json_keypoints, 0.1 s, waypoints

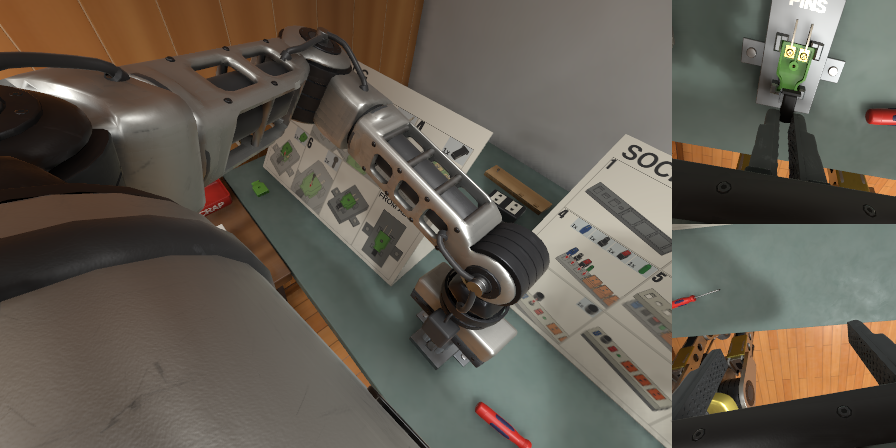R 270 -353 1140, 0 0 -100, 0 -100 0, 110. L 297 55 863, -5 1 -100, -15 -99 -1, 10. Base. Head 46 53. Camera 92 53 1329, 42 43 -80, 72 -70 0
{"right": {"points": [270.1, -353.3, 1260.3, 270.1, -288.3, 1140.2, 270.1, -418.3, 1140.3]}, "left": {"points": [303.3, 53.7, 983.3, 294.8, 40.4, 863.3, 299.5, 70.2, 863.5]}, "base": [0.0, 0.0, 0.000], "head": [0.798, 0.920]}

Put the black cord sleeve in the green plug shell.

{"right": {"points": [270.1, -353.2, 1260.3, 270.2, -288.3, 1140.3, 270.1, -418.3, 1140.3]}, "left": {"points": [301.7, 53.5, 983.9, 294.5, 42.4, 863.8, 298.5, 69.3, 864.2]}, "head": [0.790, 0.912]}
